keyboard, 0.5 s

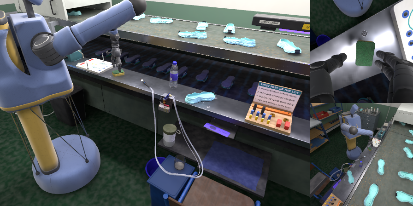R -318 735 1674, 0 100 -1, -47 0 88, 82, tips 0 -53 177, 15 51 178, -15 51 178. Base. Camera 1562, 0 55 83, 100 -1 0

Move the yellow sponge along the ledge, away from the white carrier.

> a1 f48 w13 e1
